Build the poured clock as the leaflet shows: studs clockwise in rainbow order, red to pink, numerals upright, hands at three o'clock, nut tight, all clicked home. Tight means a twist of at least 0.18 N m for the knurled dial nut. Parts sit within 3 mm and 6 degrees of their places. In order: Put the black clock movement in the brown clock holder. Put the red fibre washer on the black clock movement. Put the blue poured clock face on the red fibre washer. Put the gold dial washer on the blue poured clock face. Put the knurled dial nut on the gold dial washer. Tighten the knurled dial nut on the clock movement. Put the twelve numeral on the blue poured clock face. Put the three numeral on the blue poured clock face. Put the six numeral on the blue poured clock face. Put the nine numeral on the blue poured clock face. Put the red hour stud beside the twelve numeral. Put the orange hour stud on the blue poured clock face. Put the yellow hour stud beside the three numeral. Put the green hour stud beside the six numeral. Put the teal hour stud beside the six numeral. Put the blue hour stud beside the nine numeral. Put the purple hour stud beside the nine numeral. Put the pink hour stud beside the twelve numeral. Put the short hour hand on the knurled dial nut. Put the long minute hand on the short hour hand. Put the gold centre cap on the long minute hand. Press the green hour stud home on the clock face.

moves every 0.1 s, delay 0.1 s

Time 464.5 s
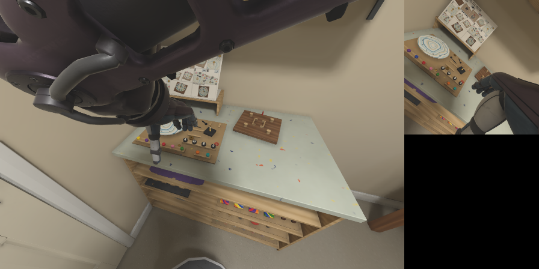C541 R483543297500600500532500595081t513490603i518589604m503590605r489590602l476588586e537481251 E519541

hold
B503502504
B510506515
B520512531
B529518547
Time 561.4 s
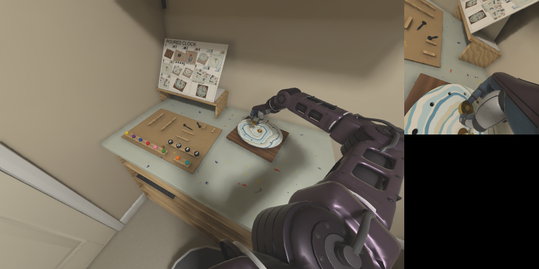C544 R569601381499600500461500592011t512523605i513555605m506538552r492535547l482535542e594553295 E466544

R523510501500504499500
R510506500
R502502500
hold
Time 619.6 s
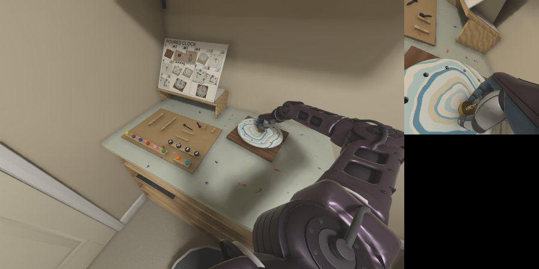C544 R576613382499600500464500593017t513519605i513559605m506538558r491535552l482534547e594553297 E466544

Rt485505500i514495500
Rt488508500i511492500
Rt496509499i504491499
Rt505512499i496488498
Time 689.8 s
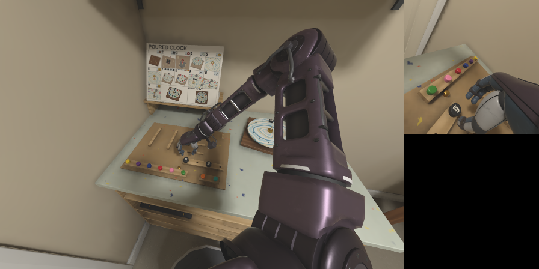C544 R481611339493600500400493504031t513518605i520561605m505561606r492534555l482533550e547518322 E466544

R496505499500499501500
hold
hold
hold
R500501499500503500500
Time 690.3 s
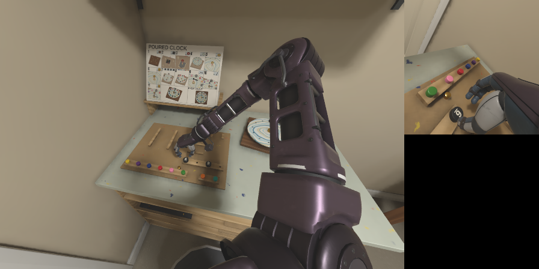C544 R481612339492600500400492504031t513518605i520561605m505561606r492534555l482533550e547520323 E466544

R500503499500506500500
R500506499500509499500
R500507498500510499500
R500511498500509500500
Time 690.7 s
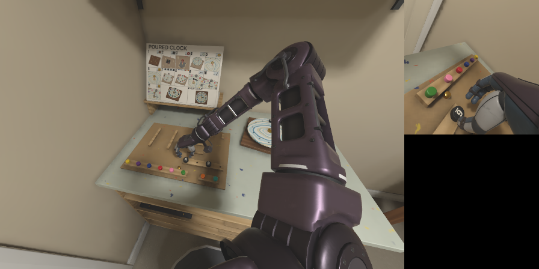C544 R481614339493600501401493513031t513518605i520561605m505561606r492534555l482533550e549523323 E466544

R499513499500507500500
R500513499
R499510499
R499506499
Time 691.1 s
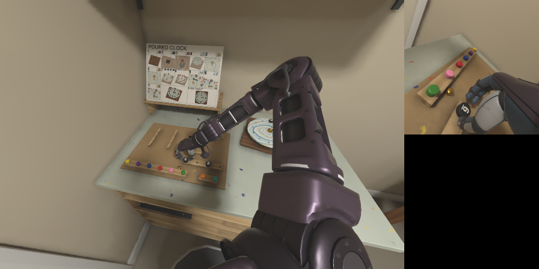C544 R481618338493600501402493521031t513518605i520561605m505561606r492534555l482533550e552530325 E466544

hold
hold
Rt500505500i500495500m500494500
R500500499
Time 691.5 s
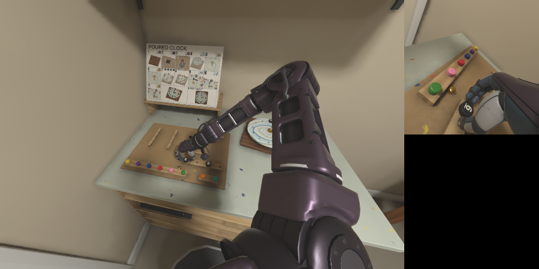C544 R481619339493600501402493521028t513519605i520559605m505559606r492534555l482533550e552530325 E466544

Ri500495500m500494500
Rt500505500i500495500m500494500
Rt500505500i500495500m500494499
Rt500502500i500494500m500499499
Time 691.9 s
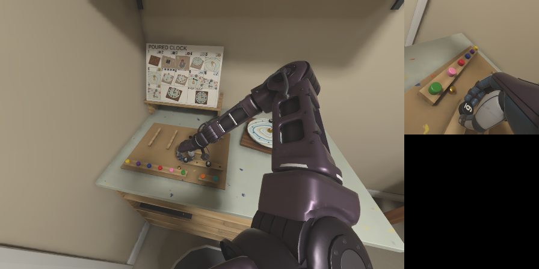C544 R481619339493600501402493521020t513522605i521554606m505554606r492534555l482533550e552530325 E466544

Rt500505499i499498499m500496498
Rt501512496i498496498m500494497r500500498l500500498
Rt502519494i498493497m500490496
Ri499492497r500500497
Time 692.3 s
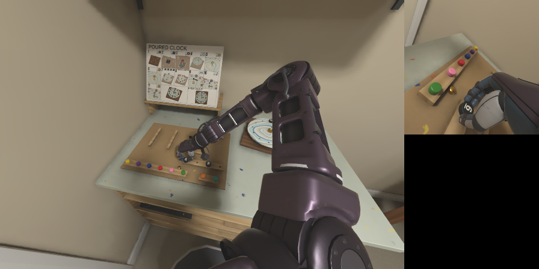C544 R481620338493600501402493521018t513523604i520554605m506554605r492534554l482533549e552530325 E466544

Ri499491497m499490496l501500498
Rr500500498
Rr500500498l501500498
Rr500500498l500500498
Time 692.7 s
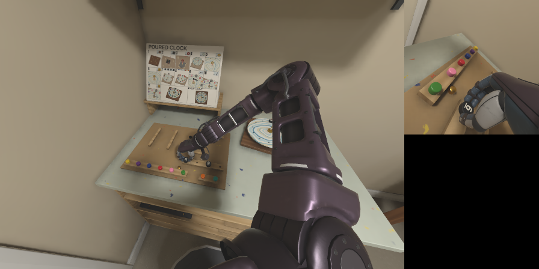C544 R481620339493600501402493521017t513523604i520553605m505553605r492534551l483533547e552530325 E466544

hold
Rt502521493i498490497m500489496r500500498l500500498
R499499499t502524491i498488496m500488495r500500498
R499497499r500500498l500501498
R499495499t502525490r499501498
R500493499
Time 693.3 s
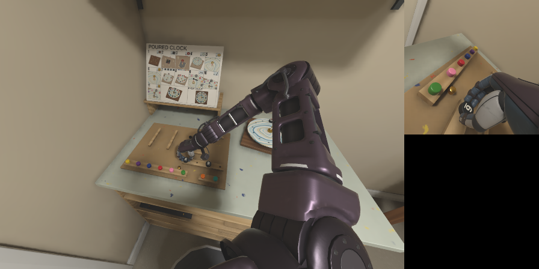C544 R481619339493600501402493521017t513524604i520553605m505553605r492534549l482533544e552530325 E466544

R500490499
R502485500
R512479502500501500500
R525475504500502500500
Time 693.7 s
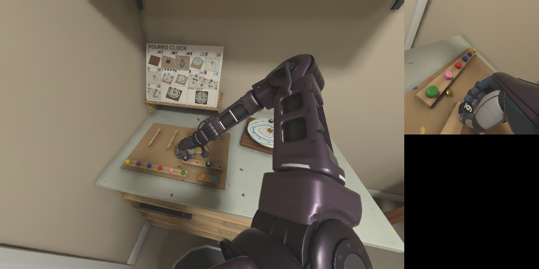C544 R481614339493600501402493521017t513524604i520553605m505553606r491535548l482534543e553523322 E466544

R539478508500503500500
R549485510500503500500
R555492512500503500500
R556496512500503499500
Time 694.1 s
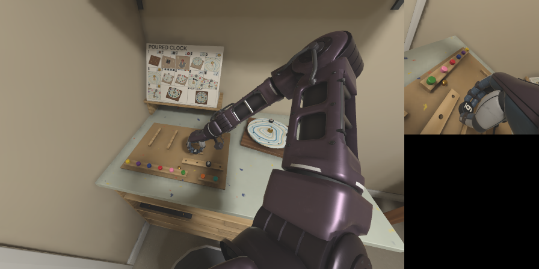C544 R500607343492600502403492525017t513524604i520553605m505553606r491535548l482534543e562515314 E466544

R556498512500503499500
R556499512500503499500
R557499512500503499500
R557500512500503499500e511497490
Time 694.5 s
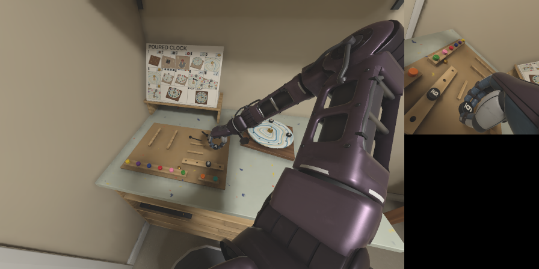C544 R520606347492600502404492528017t513524604i520553605m505553606r491535548l482534543e570512308 E466544

R557500512500503499500
R557500513500503499500
R557500513500503499500
R557500512500503499500
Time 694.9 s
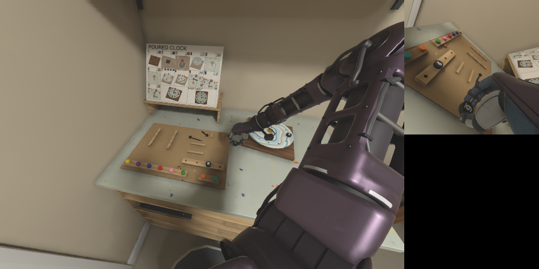C544 R545606353492600503406492533017t513524604i520553605m505553606r491535548l482534543e574513305 E466544

R556500512500503499500
R556501512500503499500
R554502512500503499500
R551505511500503499500
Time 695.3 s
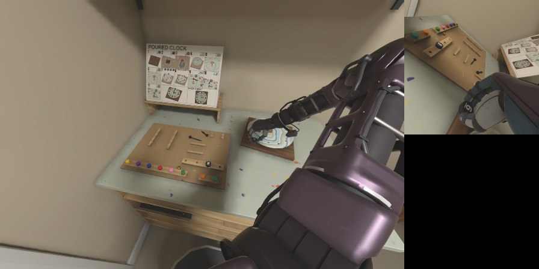C544 R565606358492600503407492536017t513524604i520553605m505553606r491535548l482534543e579520305 E466544

R540509508500503499500
R528511505
R513507502
hold
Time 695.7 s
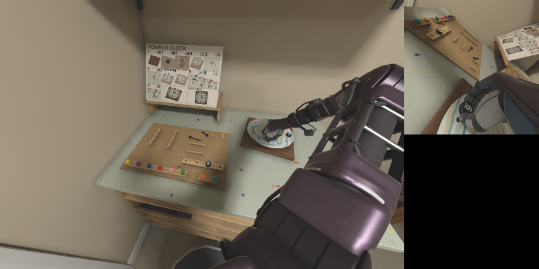C544 R580610361493600503408492539017t513524604i520553605m505553606r491535548l482534543e582528305 E466544

hold
hold
R499500500
hold
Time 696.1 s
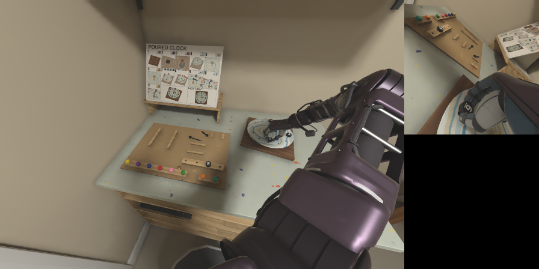C544 R580610361493600503408493539017t513524604i520553605m505553606r491535548l482534543e583528305 E466544

hold
R500502499500499500500
R500504499500497500500
R500505499
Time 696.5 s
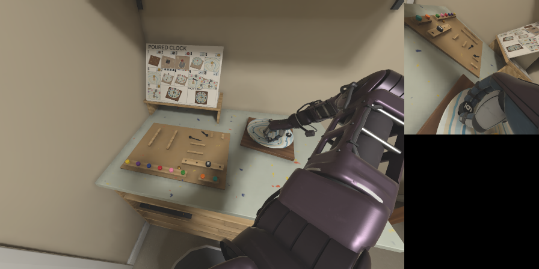C544 R580610361493600503408492538017t513524604i520553605m505553606r491535548l482534543e583530306 E466544

R500503499
hold
R499500499
hold
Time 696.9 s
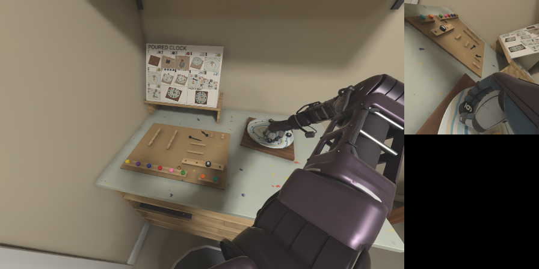C544 R580612361493600503407493536017t513524604i520553605m505553606r491535548l482534543e583531306 E466544

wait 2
R499500499
R499502499500499501500
R500504499
R500505499
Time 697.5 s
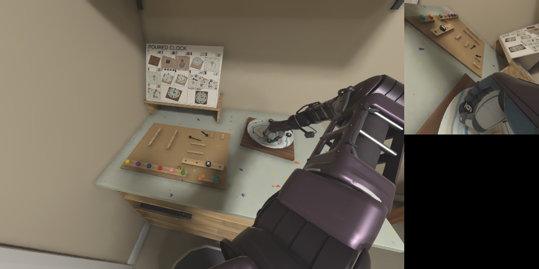C544 R580612361492600503407492536017t513524604i520553605m505553606r491535548l482534543e584532306 E466544

R500506499t501524491r500501499l500501499
R499508499
R500509499
R500510499
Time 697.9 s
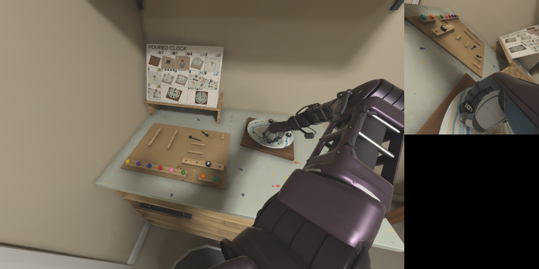C544 R581613362492600503407491536017t512524604i520553605m505553605r491535547l482535543e584534307 E466544

R500510499
R499500500
Rt503524491m499487494r500501500
hold
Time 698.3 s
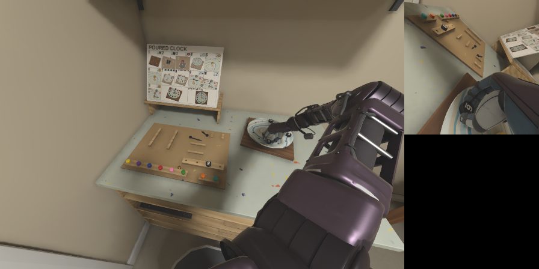C544 R581614361492600503407492536017t512524604i520553605m505554606r491535547l482535543e584533306 E466544

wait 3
Rt502518494i498491497m500490496
R499501499t501506498i499497499m500497499
Rt500499500i500501500m500501500
Rt500497500i500503500m500503500
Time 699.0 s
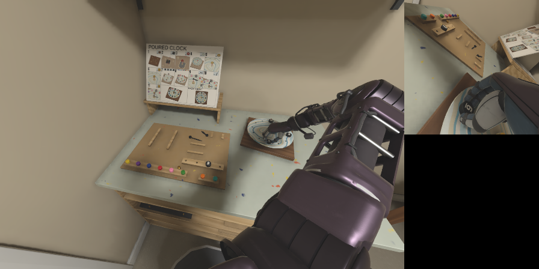C544 R581614361492600503407492536019t512523604i520555605m504555606r492536547l482535543e584533306 E466544

Rt500495500i500505500m500505500
Rt500492500i500508500m500508499r500499504l500499503
Rt500492501i500505500m501506500r500499503
Rt500492501m501503500r500498506l500498505
